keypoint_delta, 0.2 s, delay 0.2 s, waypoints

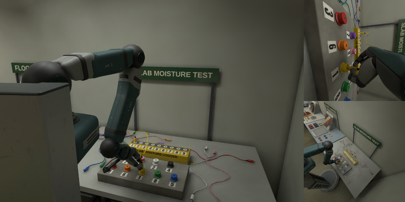R -41 516 802, 65 75 9, -8 -5 100, 2, tips 18 34 108, 18 56 110, 7 45 63. Base. Camera 597, 0 25 97, 100 0 0

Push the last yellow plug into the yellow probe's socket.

R500509499500500503501500494t503526481i507473477m500500500 B500500500
